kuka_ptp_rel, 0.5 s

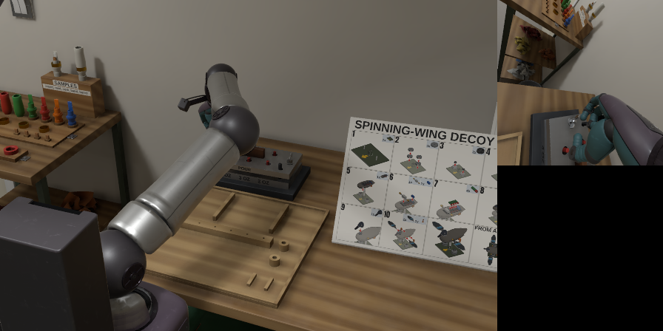R joints 18 69 65 52 -53 49 -27, 769 122 121, 11 -16 -98, 66 75 -5, 15, tips 17 25 107, 17 65 108, 7 43 74, -10 40 66, -21 39 60. Torso joints 685. Base. Camera -688 -551 943, 81 32 -49, 36 -93 -1

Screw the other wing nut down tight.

PTP_REL {A1 0.69, A2 10.82, A3 13.99, A4 -9.09, A5 5.68, A6 4.80, A7 -41.15}
GRIP(9.7)
SET_thumb({thumb_x 0.1, thumb_y -0.7, thumb_z 0.7})
SET_index({index_x 0.2, index_y -0.1, index_z 0.3})
SET_ring({ring_x 0.0, ring_y -0.1, ring_z 1.5})
SET_little({little_x 0.8, little_y 0.0, little_z 0.0})
